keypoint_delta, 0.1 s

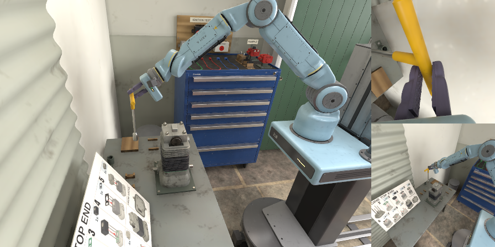R -181 320 744, -81 52 -27, -50 -86 -12, 14. Camera 691, 2 51 86, 100 -5 0

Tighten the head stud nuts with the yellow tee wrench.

R464530512491486502506510505
